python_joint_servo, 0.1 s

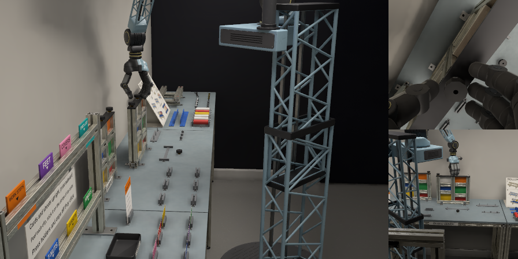R joints -48 63 -28 99 52 33 95, 651 308 1106, -1 0 -100, -29 -96 0, 38, tips 0 -31 176, 30 29 178, 0 30 178, -30 29 178. Torso joints 926. Base. Camera -1246 1716 1621, 70 -66 -28, -69 -73 1
arm.servo_j([-0.843, 1.101, -0.489, 1.719, 0.900, 0.573, 1.650])
arm.gripper.move(0.038)
arm.move_thumb(0.000, -0.031, 0.176)
arm.move_index(0.030, 0.029, 0.178)
arm.move_middle(0.000, 0.030, 0.178)
arm.move_ring(-0.030, 0.029, 0.178)
torso.move(0.926)
base.move(0.000, 0.000, 0.000)

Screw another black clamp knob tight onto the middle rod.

arm.servo_j([-0.781, 1.072, -0.407, 1.725, 0.793, 0.520, 1.289])
torso.move(0.925)
